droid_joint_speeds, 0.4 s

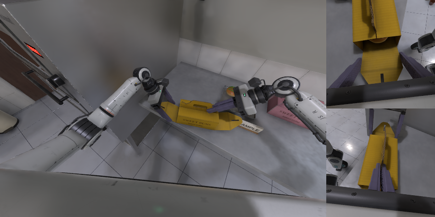R joints 36 54 -35 95 -80 74 -61, 479 -197 92, 10 70 -70, 99 -14 0, 4. L joints 44 10 -38 75 -118 90 -59, 506 -8 24, -7 -53 -85, -99 13 0, 111. Torso joints 384. Base. Camera 143 6 524, 60 5 -80, 8 -100 0

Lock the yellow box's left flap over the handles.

[0.00, 0.00, 0.00, 0.00, 0.00, 0.00, 0.00, 1.00, 0.00, 0.01, 0.00, 0.02, 0.00, 0.00, 0.02, 0.05, 0.000, 0.000, 0.000, 0.000]
